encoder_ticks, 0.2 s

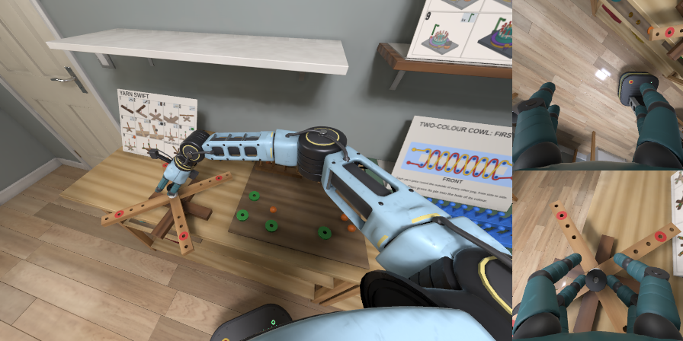R joints 85 8 -96 68 -85 42 -102, 572 135 137, 24 60 -76, 93 -37 0, 43, tips 19 -29 131, 19 30 131, -19 19 132, -19 -24 133. L joints 111 80 -92 83 -89 109 -87, 431 517 282, 0 0 -100, 0 -100 0, 112, tips 19 66 131, 19 -66 131, -19 -66 131, -19 66 131. Torso joints 691. Base. Head -19 46. Camera 130 -24 592, 65 -23 -73, -33 -94 0
3011,2140,958,2822,1080,2527,893,43,19,-29,131,19,30,131,-19,19,132,-19,-24,133,3316,2962,997,2993,1038,3288,1057,112,19,66,131,19,-66,131,-19,-66,131,-19,66,131,691,0,0,2048,1828,2577

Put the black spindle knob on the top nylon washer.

3002,2121,957,2797,1078,2521,887,43,19,-30,132,19,30,131,-19,6,128,-19,-12,131,3316,2962,997,2994,1039,3289,1058,112,19,66,131,19,-66,131,-19,-66,131,-19,66,131,691,0,0,2048,1827,2577
